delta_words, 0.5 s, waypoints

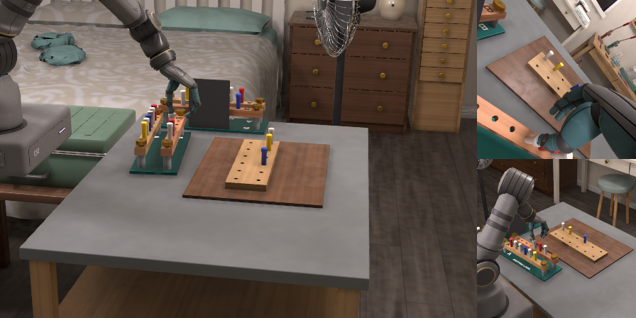R -126 546 1831, -10 99 -6, 97 8 -25, 31, tips 12 15 104, 18 60 105, 4 59 105. Base. Camera 662, 1 34 94, 100 -2 0

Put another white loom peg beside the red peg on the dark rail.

R right 2 up 7 near 4 tipnear 1 tipright 1 close 15t502515499i500501500 B500500500
